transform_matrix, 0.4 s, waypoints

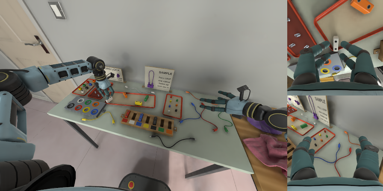R 533 -250 153, 70 54 -47, 61 -79 0, 112, tips 19 -66 131, 19 66 131, -19 66 131, -19 -66 131. L 520 357 62, 0 0 -100, -38 -92 0, 25, tips 19 21 131, 19 -20 131, -19 -20 131, -19 20 131. Base. Camera 130 18 516, 69 16 -71, 22 -97 0
right matrix: 0.375 0.608 0.700 0.533 0.285 -0.794 0.537 -0.250 0.882 -0.002 -0.471 0.153; gripper: 0.112; thumb: 0.019 -0.066 0.131; index: 0.019 0.066 0.131; middle: -0.019 0.066 0.131; ring: -0.019 -0.066 0.131
left matrix: 0.923 -0.384 0.000 0.520 -0.384 -0.923 0.002 0.357 -0.001 -0.002 -1.000 0.062; gripper: 0.025; thumb: 0.019 0.021 0.131; index: 0.019 -0.020 0.131; middle: -0.019 -0.020 0.131; ring: -0.019 0.020 0.131
base: 0.000 0.000 0.000

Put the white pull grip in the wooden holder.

left matrix: 0.920 -0.393 -0.001 0.520 -0.393 -0.920 0.002 0.357 -0.002 -0.002 -1.000 0.029; index: 0.019 -0.021 0.131
